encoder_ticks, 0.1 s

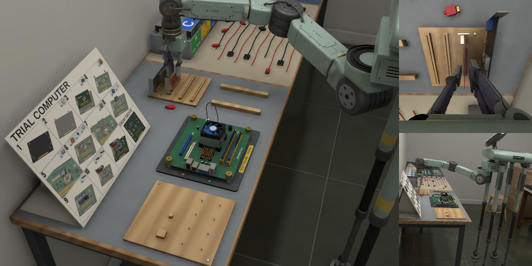R joints 47 99 -87 69 -83 96 -68, 837 -138 64, 0 -1 -100, 100 -1 0, 16. Torso joints 601. Base. Camera 302 1089 936, 26 -71 -65, -94 -33 -1
2587,3174,1054,2829,1106,3141,1276,16,601,0,0,2048

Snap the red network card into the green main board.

2588,3170,1052,2832,1103,3136,1277,16,601,0,0,2048
